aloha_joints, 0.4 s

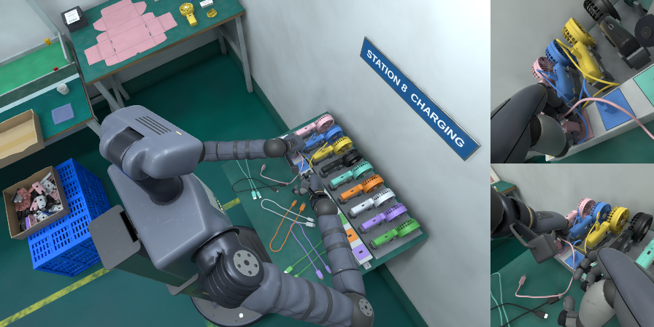R joints 45 42 -82 104 63 -25 52, 421 -1 108, -35 63 -70, 92 38 -12, 14, tips 18 26 107, 18 68 108, 7 43 74, -10 40 66, -21 39 60. L joints 15 16 -39 99 -11 -77 38, 511 133 51, 1 20 -98, -100 -1 -2, 1, tips 9 -37 123, 15 -60 125, 7 -45 63, -10 -43 56, -22 -42 51. Torso joints 815. Base. Camera 118 -368 1224, 15 44 -88, 82 -55 -14
[0.253, 0.279, -0.683, 1.725, -0.189, -1.348, 0.665, 0.01, 0.009, -0.037, 0.123, 0.015, -0.060, 0.125, 0.007, -0.045, 0.063, -0.010, -0.043, 0.056, -0.022, -0.042, 0.051, 0.782, 0.740, -1.439, 1.808, 1.096, -0.439, 0.905, 0.15, 0.018, 0.026, 0.107, 0.018, 0.068, 0.108, 0.007, 0.043, 0.074, -0.010, 0.040, 0.066, -0.021, 0.039, 0.060, 0.815, 0.000, 0.000, 0.000]

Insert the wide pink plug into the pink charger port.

[0.249, 0.281, -0.681, 1.723, -0.172, -1.356, 0.657, 0.00, 0.019, -0.067, 0.109, 0.022, -0.028, 0.110, 0.007, -0.045, 0.063, -0.010, -0.044, 0.056, -0.022, -0.042, 0.051, 0.782, 0.740, -1.438, 1.810, 1.095, -0.441, 0.907, 0.15, 0.017, 0.026, 0.107, 0.018, 0.068, 0.108, 0.007, 0.043, 0.074, -0.010, 0.040, 0.066, -0.021, 0.039, 0.060, 0.814, 0.000, 0.000, 0.001]
